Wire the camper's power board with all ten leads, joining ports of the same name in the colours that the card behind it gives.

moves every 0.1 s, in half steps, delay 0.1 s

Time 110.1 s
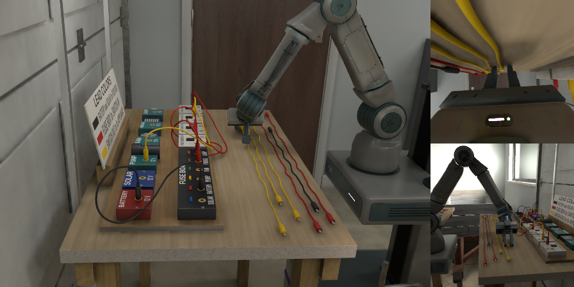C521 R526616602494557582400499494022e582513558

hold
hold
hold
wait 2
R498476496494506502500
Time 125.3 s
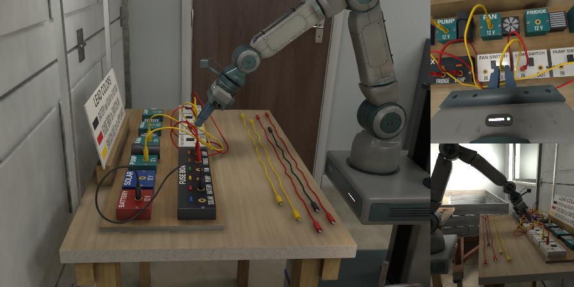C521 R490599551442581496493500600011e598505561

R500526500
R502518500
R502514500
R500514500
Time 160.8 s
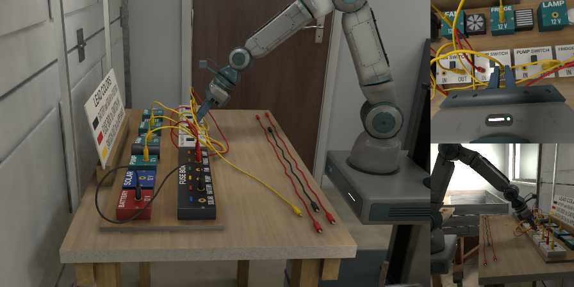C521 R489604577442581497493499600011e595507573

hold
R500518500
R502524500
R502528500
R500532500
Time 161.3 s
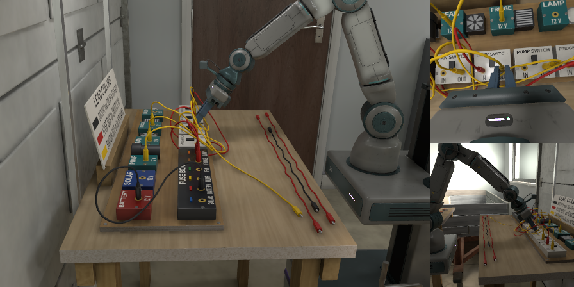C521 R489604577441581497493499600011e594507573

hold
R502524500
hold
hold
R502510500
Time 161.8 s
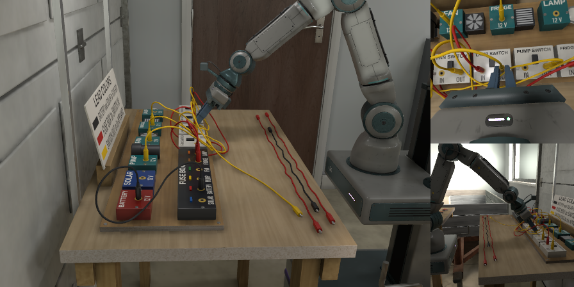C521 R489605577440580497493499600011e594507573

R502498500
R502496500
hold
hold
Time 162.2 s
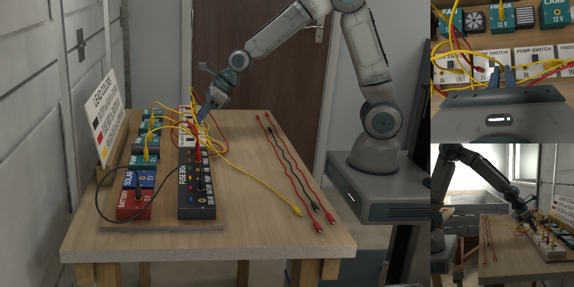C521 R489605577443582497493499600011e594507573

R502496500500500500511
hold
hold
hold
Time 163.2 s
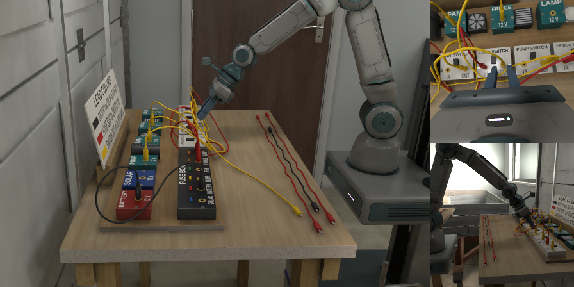C521 R493599576443582497494500600022e600505571

R543440457480520471500
R545442447480522471500
R542454437480522471500
R542468429480522471500
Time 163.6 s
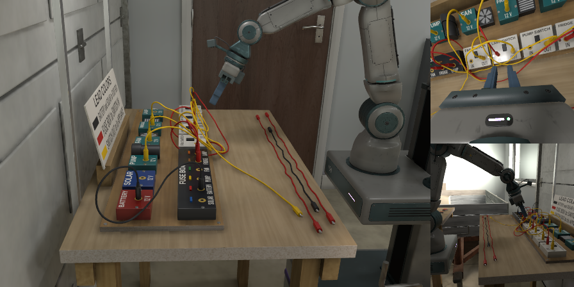C521 R503586568457590492508512599022e609502567

R541480423480520473500
R539488419480520473500
R537498417480522471500
R537504417478522471500
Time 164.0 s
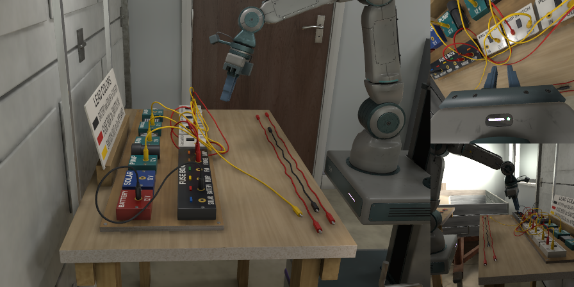C521 R511581552473595485527523594022e611502565

R537504417478520473500
R537504417480520473500
R535506418480520473500
R533506418480522473500
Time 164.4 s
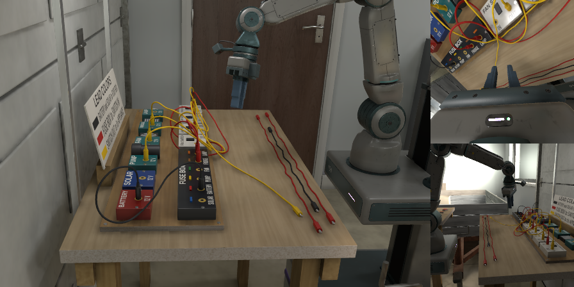C521 R519582535489596473546529584022e608502563

R535504418480522471500
R535504418478522471500
R535506418478520473500
R535506418480520473500
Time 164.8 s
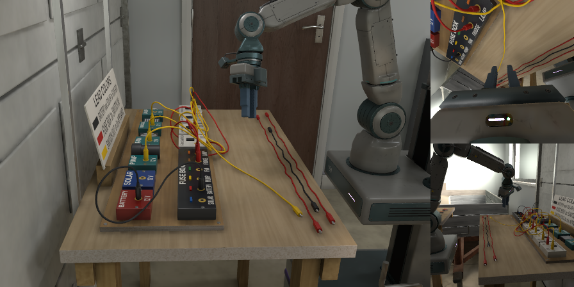C521 R526583518502592460564529571022e605503561

R535510418480522473500
R535514420480522473500
R535522424480522473500
R533530426480522473500
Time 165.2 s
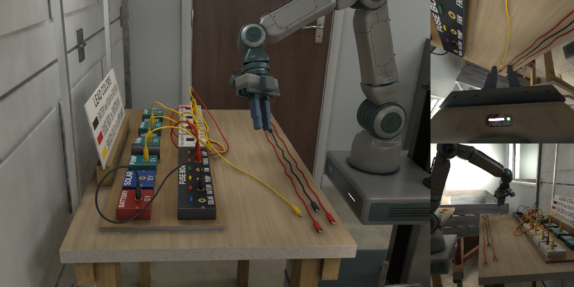C521 R533585500512583446579524556022e602504559

R533540428478522473500
R530546432478522473500
R528554438480522473500
R526560444480520473500
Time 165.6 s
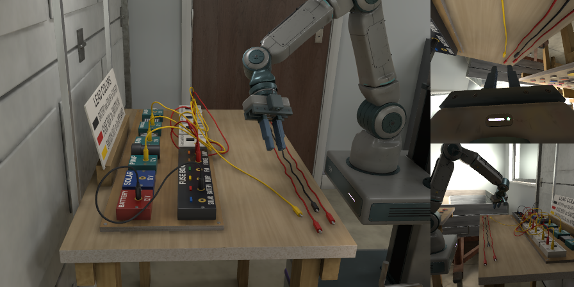C521 R539593485518571432591515539022e597506556

R527562448482518477500
R523558454487516481500
R516536471491510489500
R505514490
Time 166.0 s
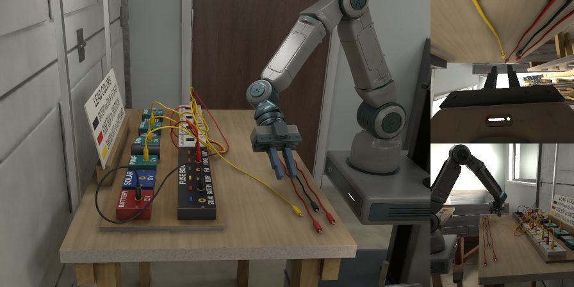C521 R545605473519559421597503526022e587511554

hold
hold
R506512472
R512522443502498500500
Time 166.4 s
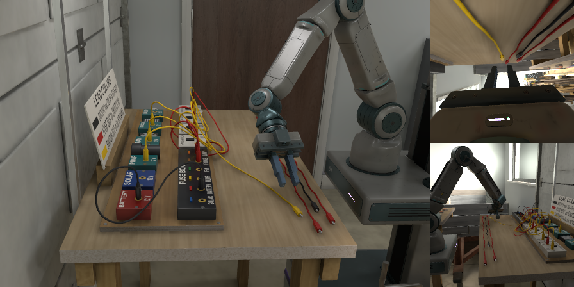C521 R545607472519557420597502524022e586512553

R514532437502496500500
R509532455
R506532476
R503528486
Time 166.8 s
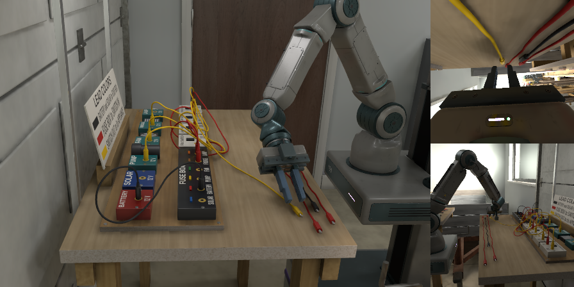C521 R548613461520558421597501526022e581516548

R502518494
R500510498
hold
hold
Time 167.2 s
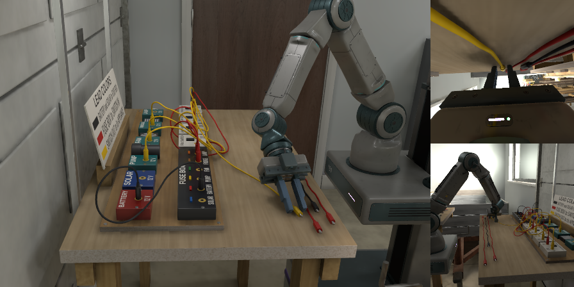C521 R548617459520557421597502526022e578518546

R500504500500500500478
hold
hold
hold
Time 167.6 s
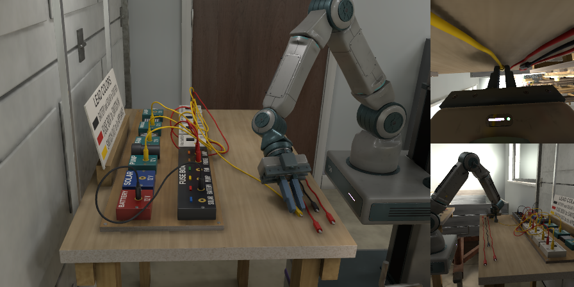C521 R548617459521557420597501526011e578518547

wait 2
R492470507504498506500
R485436515507494512500
R478410529511488515500
R469410544513486517500
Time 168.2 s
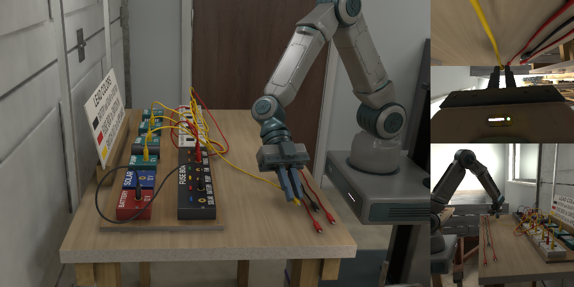C521 R547608461520561423596506529011e583515548

R461412555513484519500
R460416561513482521500
R452428569515482521500
R447438578515484521500
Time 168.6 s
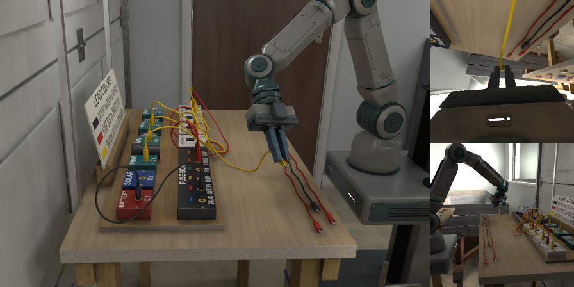C521 R539590473518571432590515541011e593508552

R441454586515484521500
R440468590515482521500
R438484594515482521500
R436492596517482521500
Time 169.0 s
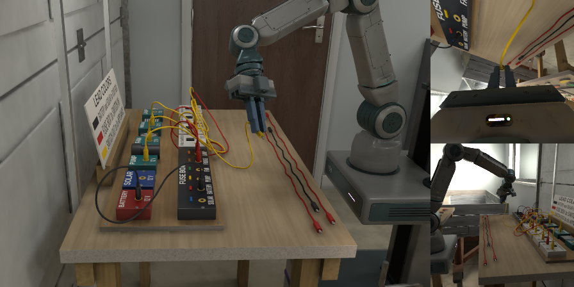C521 R527581492514581443581523553011e596507555

R436496598518482523500
R436496596516482523500
R436496598516482523500
R436496598518482523500
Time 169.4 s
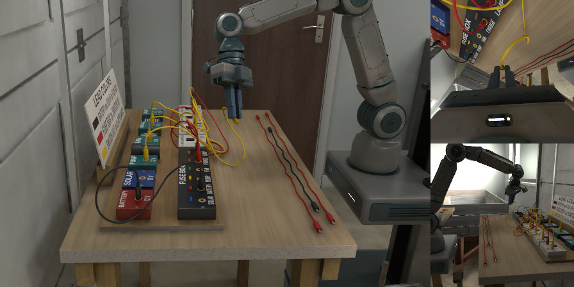C521 R513580512507589455569528566011e592508558

R434498598518482523500
R436496598518482525500
R436498600516482525500
R436496600516482523500
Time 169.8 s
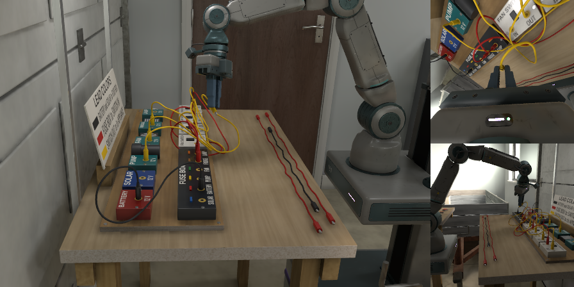C521 R500579533497594467555529578011e588510562

R436498598518482523500
R436498598518482525500
R436498600518484525500
R436498602518484523500
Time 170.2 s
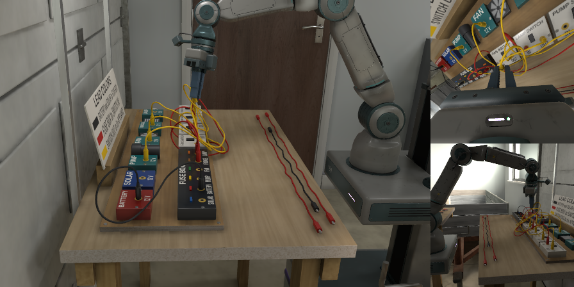C521 R487579554485596477539527588011e583512566

R436498598516482523500
R438498598516482525500
R438498600518482525500
R438498600518482525500
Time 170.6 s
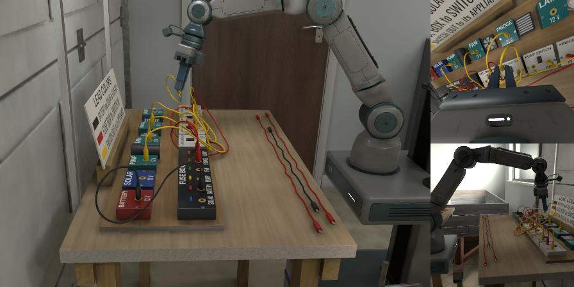C521 R474578575471595486523521595011e578516572

R438498600518482525500
R438502600516482525500
R440510598516484523500
R444524594516484523500
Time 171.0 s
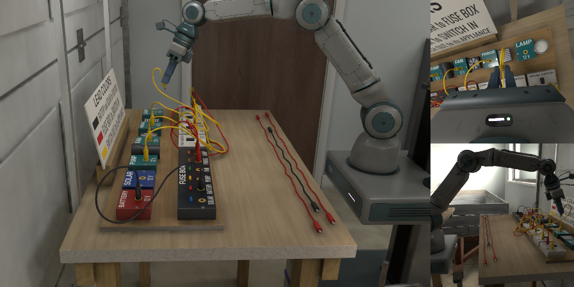C521 R462578596457590492507512599011e572521579

R455550577518484523500
R468574558516484523500
R484586531511488517500
R497578512
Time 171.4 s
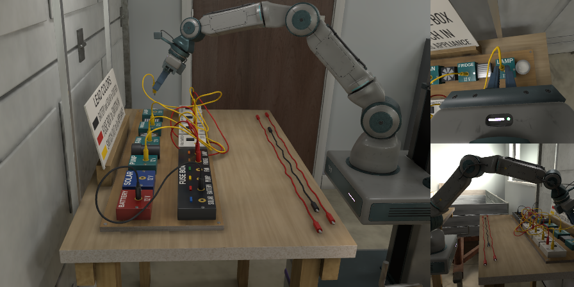C521 R453590611444583496494501600011e568527588

R502548500
R502518500502500500500
hold
hold
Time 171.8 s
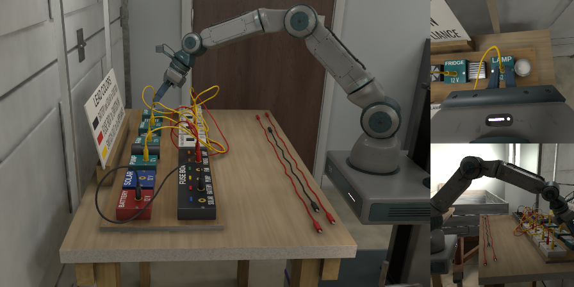C521 R453599612443582497493499600011e568528590

R502510498
R502522498
R502524500
R500518502
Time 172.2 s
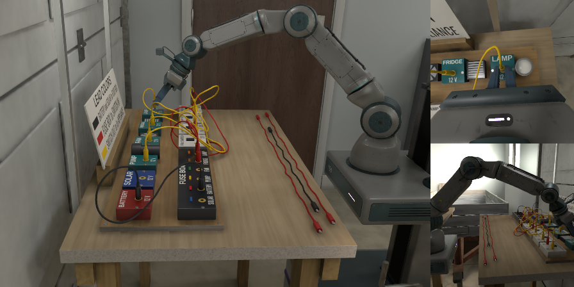C521 R453601612443582497493499600011e567528590

R500514500
R500514500
R500512500
hold
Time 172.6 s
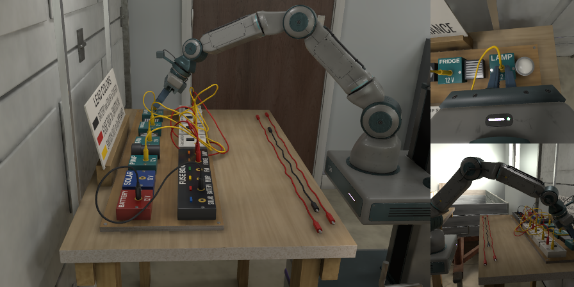C521 R453603612442582497493498600011e567529591

hold
R500518500
R500526500
R500530500
R500536500
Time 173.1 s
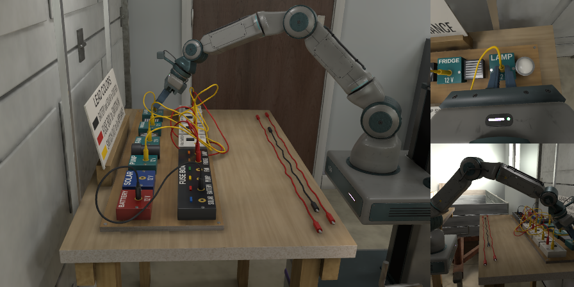C521 R453604612442581497493498600011e567529591

hold
hold
hold
R500510500
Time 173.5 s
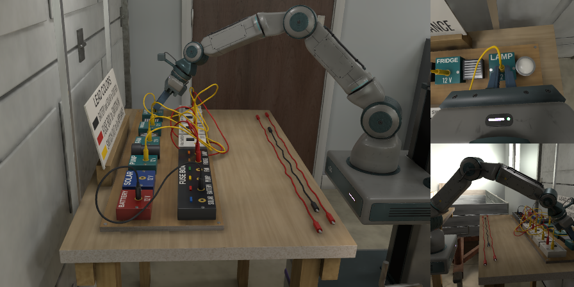C521 R453605612441581497493498600011e567529592

R500498500
R500494500
hold
hold
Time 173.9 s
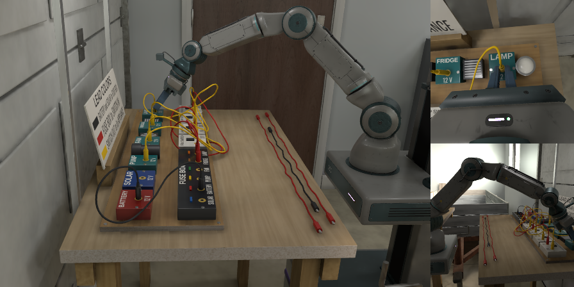C521 R453605612443582497493499600011e567530591

R500494500500500502511
hold
hold
hold
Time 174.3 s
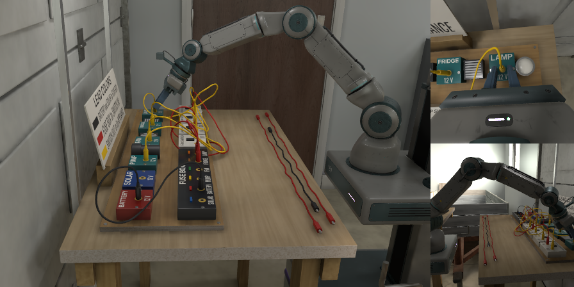C521 R453604612442582497493498600022e567529591

hold
hold
R522474501
R542448501502498498500
R552436503509490491500
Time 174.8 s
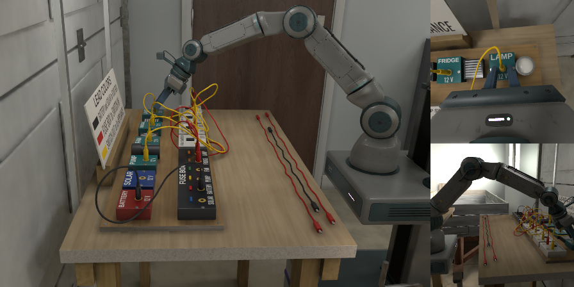C521 R454603612443582497493499600022e568528591

R548452501517482483500
R546460503523478478500
R548458505525478478500
R548460503525478478500
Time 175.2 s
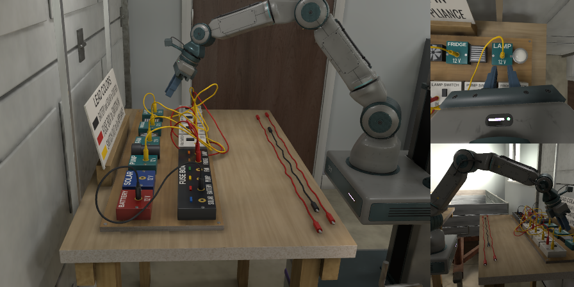C521 R465592612451587501482489598022e575521587

R552466503525476478500
R556472504525476478500
R558478504525478478500
R560484502525478478500
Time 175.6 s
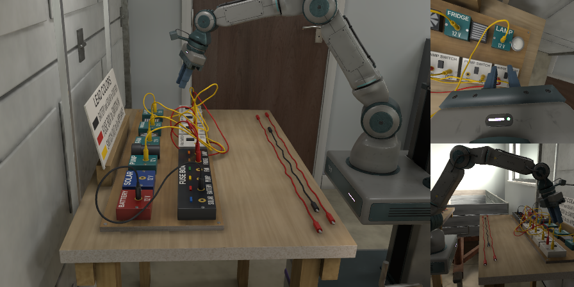C521 R476584613464593510464476590022e580516583

R562490504525478478500
R564494504523478478500
R564498504523478478500
R565502506525478478500
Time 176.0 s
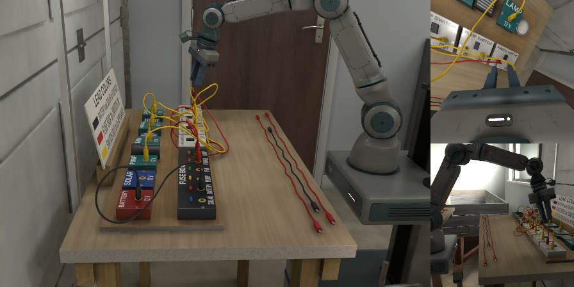C521 R487582614474595520448469580022e586512579

R562502504525478478500
R562506504525478478500
R564508504525478478500
R564508504525478478500
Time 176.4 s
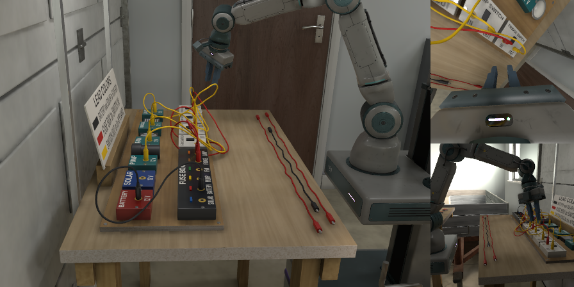C521 R500582615485593533432466564022e593508575

R562510504523478478500
R562514504523478478500
R560520504525478478500
R558522504525478478500
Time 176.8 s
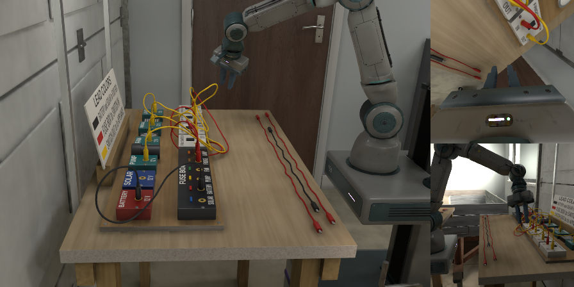C521 R515585616493587549416469544022e600505571

R556526504525478478500
R556530504525478478500
R554534504525478478500
R552536505523478478500
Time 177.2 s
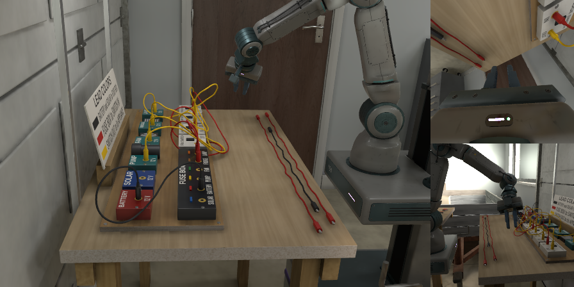C521 R527590616497578563406476524022e605503569

R548540505523478478500
R546542503525478478500
R544546503525478480500
R544548503521482483500
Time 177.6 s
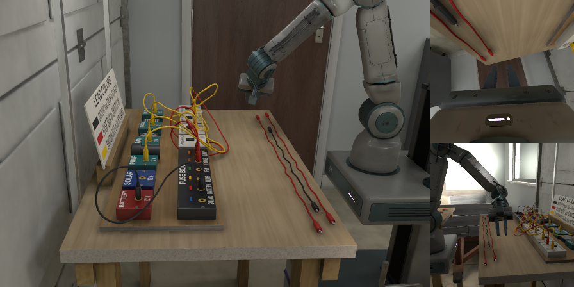C521 R537598617497566575401489506022e606503567

R542544503515486485500
R526528500509492489500
R510510499504496496500
hold
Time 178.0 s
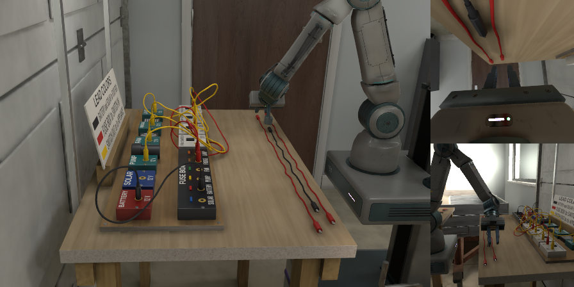C521 R545607617495557582400500494022e601504566

hold
R496512530
R494524559
R494532563
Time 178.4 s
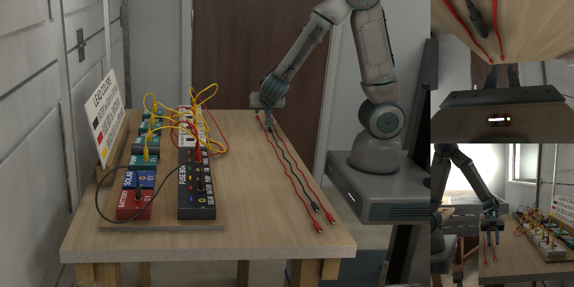C521 R545608619494557582400500493022e600505567

R495532544
R496532526
R497528514
R500518506
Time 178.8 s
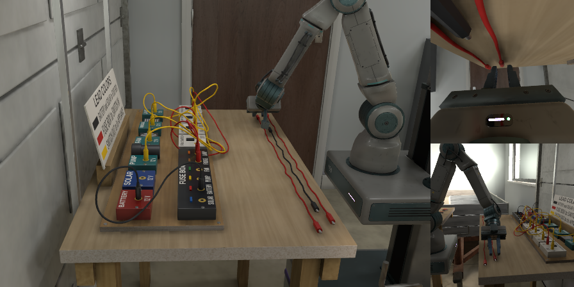C521 R544615630495557582400500494022e593508570

R502510502
hold
hold
R500504500498500500478
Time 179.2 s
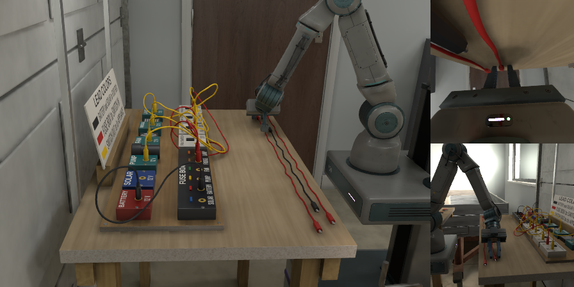C521 R544617630494556582400499493022e591509570

hold
hold
hold
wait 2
R498478498494506502500
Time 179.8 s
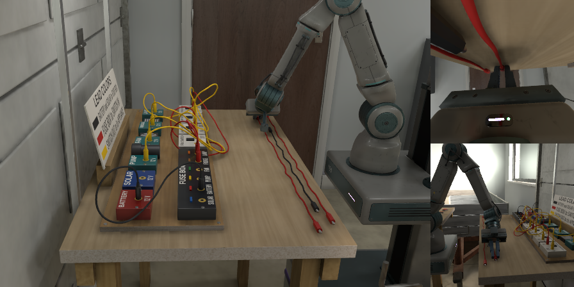C521 R543617630494557582400499493011e591509570

R492454495487512509500
R483438487481518515500
R475440482479520519500
R469444480477522522500
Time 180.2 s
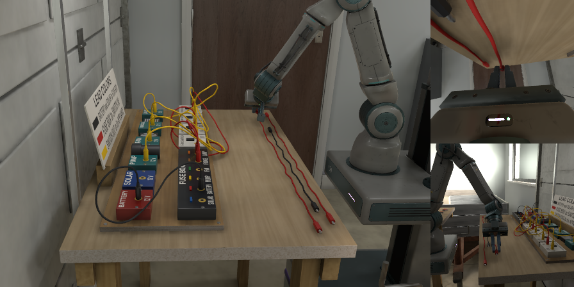C521 R542609629496563578400493501011e599505570

R467446478475522522500
R467448478475522520500
R466448476475522520500
R464452476477522522500
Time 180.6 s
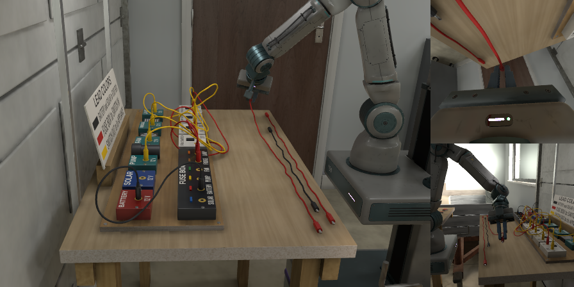C521 R535597625497575566404480519011e606503570

R462454474477522522500
R460458475475522522500
R458462473475522520500
R456468471475522520500
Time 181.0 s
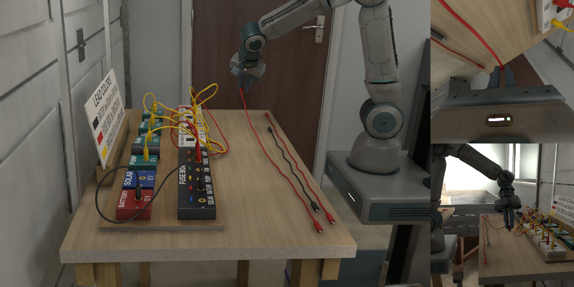C521 R528588619495585553413470538011e609502570

R456474467477522522500
R456478467477522522500
R456480467475522522500
R454486467475522522500
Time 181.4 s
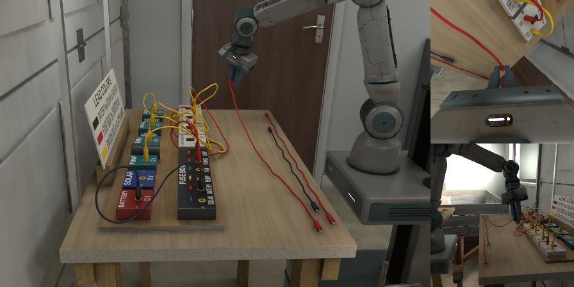C521 R519581613488591540425466557011e607503571

R454490467475522522500
R454492467475522520500
R454494469475522520500
R456496467477522522500
